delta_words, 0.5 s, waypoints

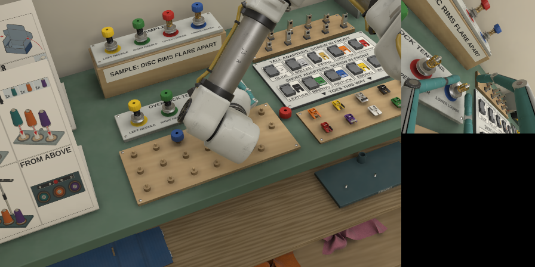R 1 687 874, -1 30 95, 88 -46 15, 36, tips 0 -25 200, 21 12 200, -21 12 200. Base. Camera 732, -6 70 71, 100 9 0

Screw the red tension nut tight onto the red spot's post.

R right 7 up 18 near 28 tipnear 5 ccw 1 tipright 3 open 1t500500500i500499500m500500500 B500500500
